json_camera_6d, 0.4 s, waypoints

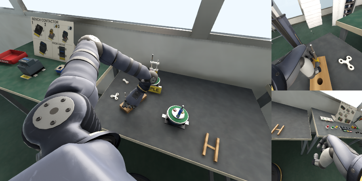R 495 383 141, -17 52 84, 76 -48 45, 11, tips 17 28 106, 18 66 108, 6 43 74, -10 40 66, -21 39 59. L -57 79 697, -36 46 81, 51 -63 59, 2, tips 18 -34 106, 18 -58 108, 6 -43 69, -10 -40 61, -21 -40 55. Base. Head 50 47. Camera 606, 0 -68 -73
{"right": {"position": [0.495, 0.383, 0.141], "rotation": [-0.629, -0.711, 0.314, 0.759, -0.475, 0.445], "gripper": 0.011, "thumb": [0.017, 0.028, 0.106], "index": [0.018, 0.066, 0.108], "middle": [0.006, 0.043, 0.074], "ring": [-0.010, 0.040, 0.066], "little": [-0.021, 0.039, 0.059]}, "left": {"position": [-0.057, 0.079, 0.697], "rotation": [-0.779, -0.627, 0.012, 0.514, -0.627, 0.585], "gripper": 0.002, "thumb": [0.018, -0.034, 0.106], "index": [0.018, -0.058, 0.108], "middle": [0.006, -0.043, 0.069], "ring": [-0.010, -0.040, 0.061], "little": [-0.021, -0.040, 0.055]}, "base": [0.000, 0.000, 0.000], "head": [0.865, 0.818]}

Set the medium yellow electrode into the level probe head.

{"right": {"position": [0.495, 0.383, 0.141], "rotation": [-0.629, -0.711, 0.314, 0.759, -0.475, 0.445], "gripper": 0.011, "thumb": [0.017, 0.029, 0.106], "index": [0.018, 0.066, 0.108], "middle": [0.006, 0.043, 0.074], "ring": [-0.010, 0.040, 0.065], "little": [-0.021, 0.039, 0.059]}, "left": {"position": [-0.057, 0.070, 0.687], "rotation": [-0.779, -0.626, 0.012, 0.514, -0.628, 0.585], "gripper": 0.000, "thumb": [0.020, -0.050, 0.097], "index": [0.022, -0.042, 0.098], "middle": [0.006, -0.043, 0.065], "ring": [-0.010, -0.040, 0.058], "little": [-0.021, -0.040, 0.053]}, "base": [0.000, 0.000, 0.000], "head": [0.865, 0.818]}
